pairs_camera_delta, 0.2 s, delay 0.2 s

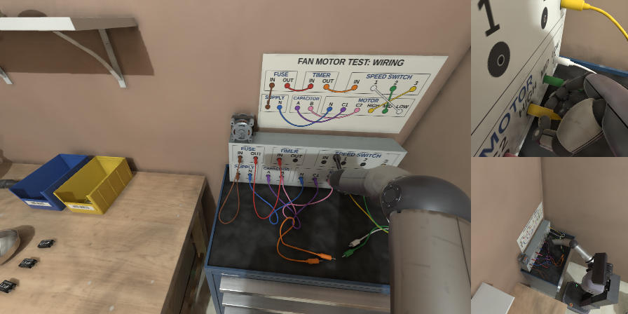R 430 111 709, 5 19 98, 98 19 -9, 3, tips 13 28 90, 16 50 92, 6 37 57, -8 35 51. Base. Head 6 38. Camera 1529, 0 -79 -62

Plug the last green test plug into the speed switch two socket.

position x=-1 y=-6 z=-27 rotation rx=-0.3 ry=-4.7 rz=-4.0 grip=+5 thumb thumb_x=+2 thumb_y=-4 thumb_z=+1 index index_x=-1 index_y=+5 index_z=+0 middle middle_x=+0 middle_y=-1 middle_z=+5 ring ring_x=+0 ring_y=-1 ring_z=+6 | base forward=+0 left=+0 turn_left=+0.0 | head pan=-0.1 tilt=+0.0
